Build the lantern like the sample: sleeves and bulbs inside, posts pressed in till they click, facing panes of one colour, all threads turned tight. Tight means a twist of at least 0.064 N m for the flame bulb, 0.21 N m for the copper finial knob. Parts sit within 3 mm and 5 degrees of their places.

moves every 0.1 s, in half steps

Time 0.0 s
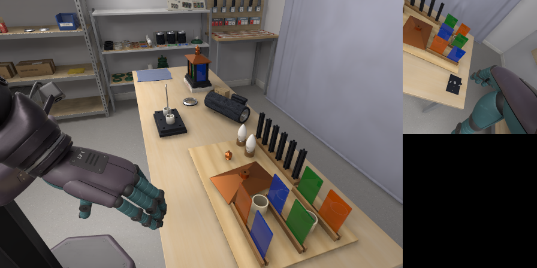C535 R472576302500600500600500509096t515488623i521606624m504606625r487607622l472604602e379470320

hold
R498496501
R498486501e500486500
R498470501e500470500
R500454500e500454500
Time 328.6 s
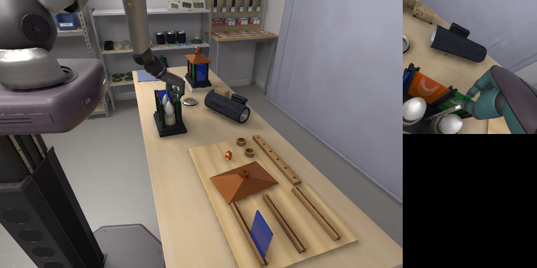C535 R475608471504600501596496527000t515539625i516554626m506545564r490542557l478541552e454475427

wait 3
Rt501506498i501495499
Rt500502499i500498499
Rt500499500i500501500
Rt500497500i499503500
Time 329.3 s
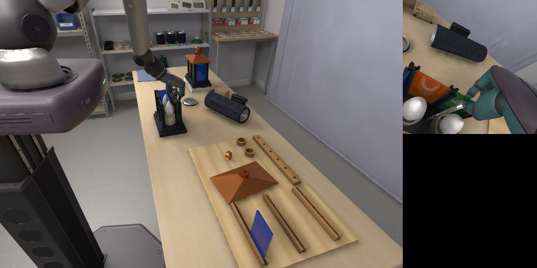C535 R475608471504600501596495527000t515538625i516554626m506545564r490542557l478541552e454476428

Rt500495500i499505500
Rt500493500i499507500m500500502r500499504l500498502
Rt500495500m500497505l500498503
Rt500498500l501498503
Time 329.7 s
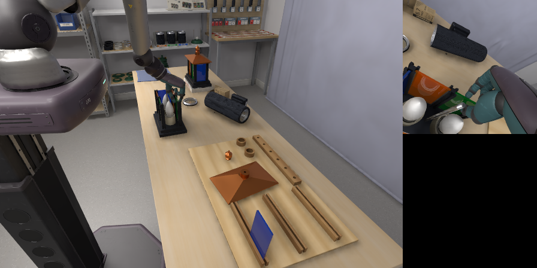C535 R475608471504600501596495527006t515531625i515560626m506544567r490541560l478540554e454476428

Rm500499504r500500502l501499503
Rr500500502
R497496499m500500502l500500502
R497478497m500500502r500500502l500500502
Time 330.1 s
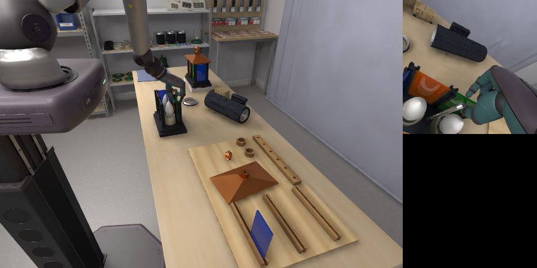C535 R475608471504600501596495527006t515531625i515562626m506542571r490541563l479539557e454476428

R501456496500498500500m500500502r500500502
R509426484500496500500m500501502
R520412467501492502500r500500502l500501501
R542422439501484502500m500501502
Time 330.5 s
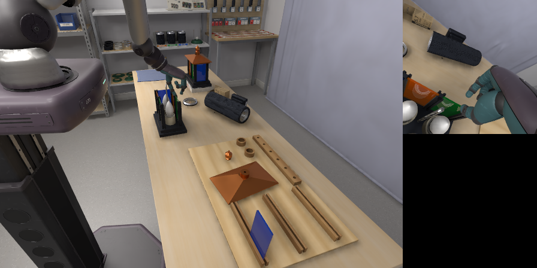C535 R477596469504600502595496530006t515531625i515562626m506543573r490541565l479539559e454467422

R561448413498478501500r500499501
R573476392498476501500
R576492385498476501500
R574500379501480502500
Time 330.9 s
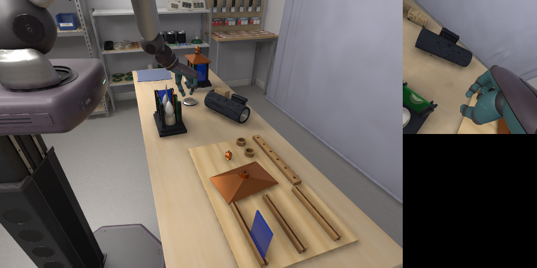C535 R490592451503600501590496543006t515531625i515562626m507543574r490540566l479539559e459458409

R570502378501482502500
R567502377501484502500
R567502377498486501500
R565502376498488501500
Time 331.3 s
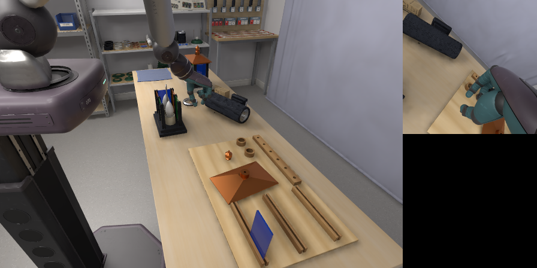C535 R500592434502600502587497550006t515531625i515562626m507543574r490540566l479539559e471457392

R565502376500490500500
R562502375500492500500
R560502373
R557502372e525508364
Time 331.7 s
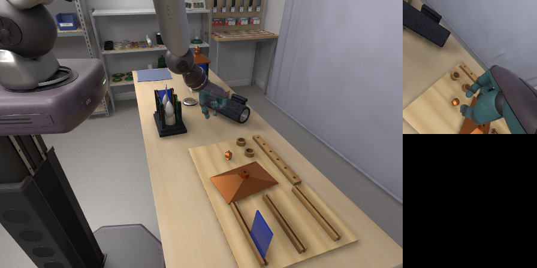C535 R513593410502600501584498554006t515531625i515562626m507543574r490540566l479539559e479458371

R555502371500500500500
R554502369501502502500
R552502368499504503500
R549502367499506503500
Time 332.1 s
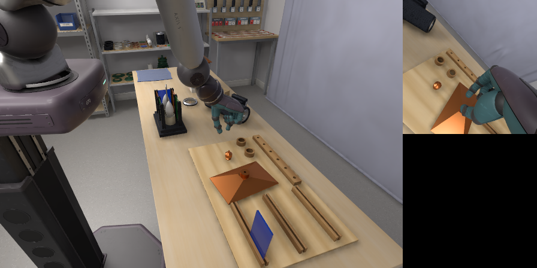C535 R522594389501600501585499553006t515531625i515562626m507543574r490540566l479539559e481460348

R547500367500508500500
R543502367500510500500
R540502365500512500500
R539502364498512501500
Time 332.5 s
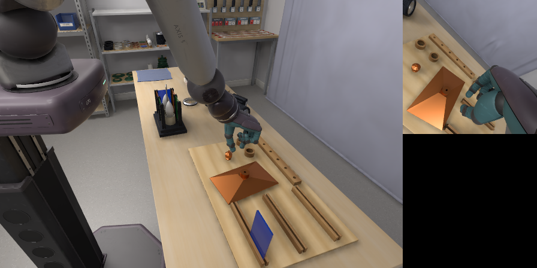C535 R529594366500600501588499548006t515531625i515562626m507543574r490540566l479539559e477463328

R538502364498514501500
R536502365500514500500
R531502364500516500500
R529506363500516500500
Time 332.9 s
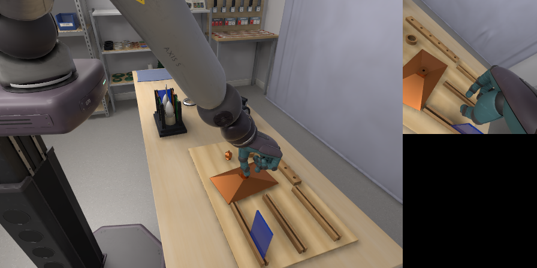C535 R536595343500600500591500541006t515531625i515562626m507543574r490540566l479539559e468469309

R526512368498518501500
R520536387500516500500
R515560414500512500500
R507568447500508500500
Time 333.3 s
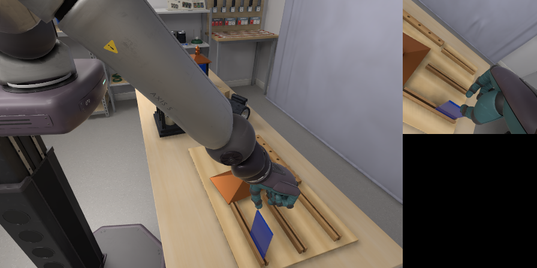C535 R539601325499600501594500533006t515531625i515562626m507543574r490540566l479539559e462480296

R503558473
R499534490
hold
hold
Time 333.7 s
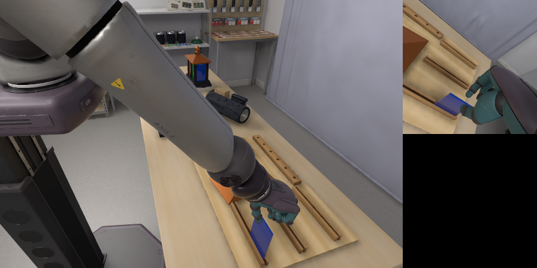C535 R540607322500600500595500532006t515531625i515562626m507543574r490540566l479539559e463486293

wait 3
R499498503
R498498505
hold
hold
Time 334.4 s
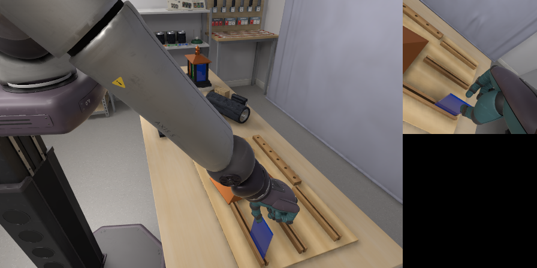C535 R540607323500600500595500532006t515531625i515562626m507543574r490540566l479539559e464486294

hold
hold
R498514501
R500530500
R501540502
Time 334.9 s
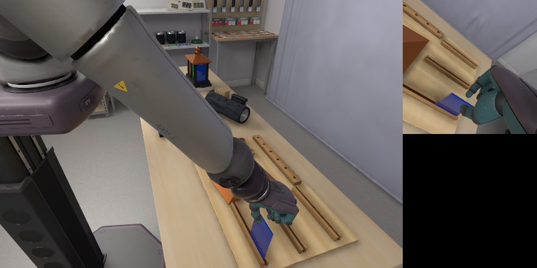C535 R540609323500600500595500531006t515531625i515562626m507543574r490540566l479539559e464487294

R501536502
R499524503499500498500
hold
hold
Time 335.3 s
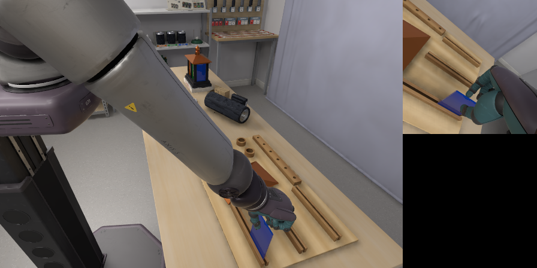C535 R540615323500600500595500531006t515531625i515562626m507543574r490540566l479539559e466491294

Rt500506500i501493500
hold
R498498501t500506500i501493500
Rt500506499i501493499
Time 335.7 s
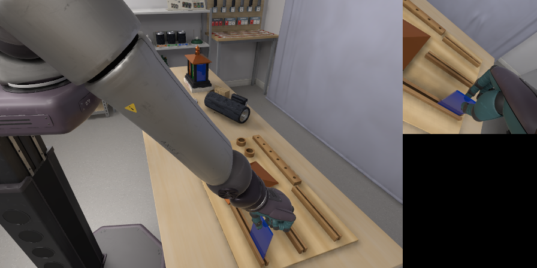C535 R540615323500600500595500531000t515537625i516556626m507543574r490540566l479539559e467491294

Rt500506499
Rt500503499
Rt500507498i501493498m500500498r500501498l500500499
Rt500508497i501491497m500500497r500500497l501500497
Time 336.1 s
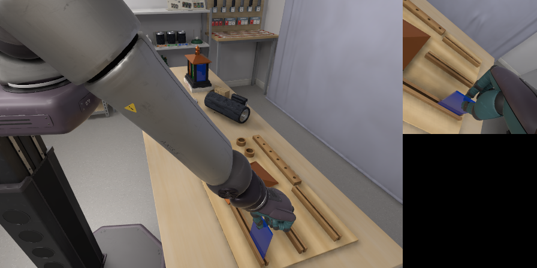C535 R540615323500600500595500531000t515538625i516554626m507544574r490540566l479539559e466491294

Rt501509497i502490497m500500497
Rm500500497r500500497l501500497
Rm500500497r500500497
R498488501m500500497l500500498
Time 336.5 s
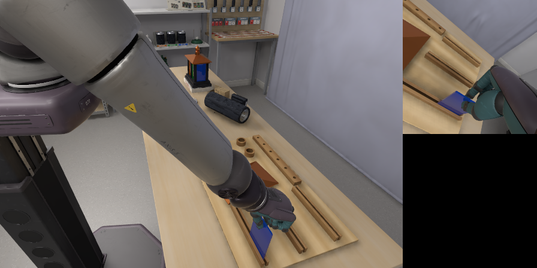C535 R540615323500600500595500531000t515538625i517552626m507544570r491540562l479539556e466491294

R499466503m500500497r499500497l500500498
R499436511500498500500
R502408525500494500500i500492497m500500497r500501498l500501498
R508402554500488500500
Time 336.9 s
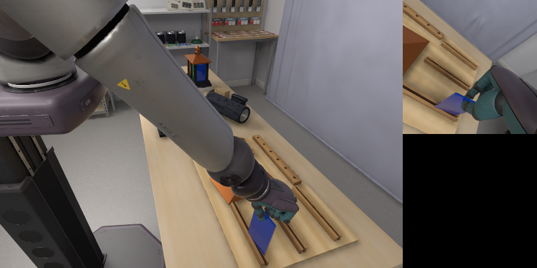C535 R540606324500600500595500533000t515538625i517552626m507544566r490540559l479540553e464485295

R512414589500480500500
R516436619500472500500i501494498m500501499r499501499l500501499
R513456635500468500500
R509466641500466500500
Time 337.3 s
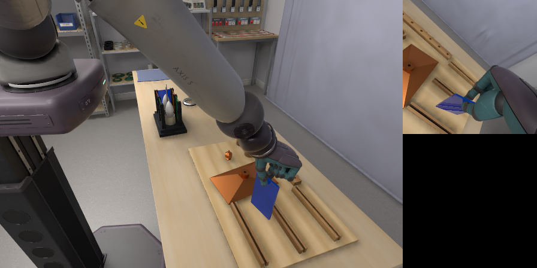C535 R543594341500600500589500545000t515537625i517551625m507544565r490541558l478541552e467476302

R501470644502466499500
R496468641501466497500
R488470642502466499500
R479470641502466499500
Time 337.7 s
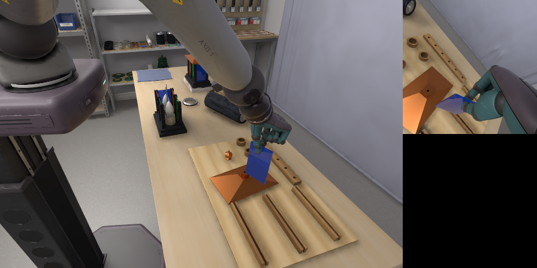C535 R543589365501600500578499562000t515537625i517551625m507545564r490541558l478541552e473473311

R473470641502466499500
R465470637502466499500
R457470638502464499500
R448470632500464500500
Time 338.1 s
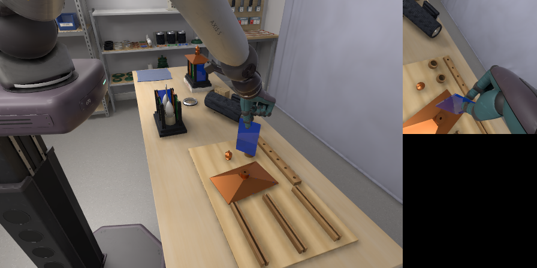C535 R538585389501600501564499577000t515537625i517551625m507545564r490541558l478541552e479471320

R441468630502464499500
R433470625502464499500t503511497i501495499r500501500
R426470621502464499500
R419470615500462500500
